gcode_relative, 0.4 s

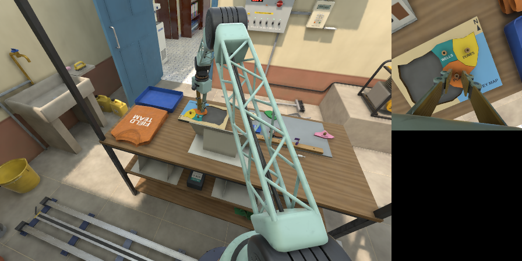R 1004 -150 49, 0 0 -100, 94 35 0, 32. Base. Camera 58 186 826, 67 -21 -71, -30 -95 0

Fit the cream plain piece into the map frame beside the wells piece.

G91 G1 X-16.8 Y-36.9 Z46.5
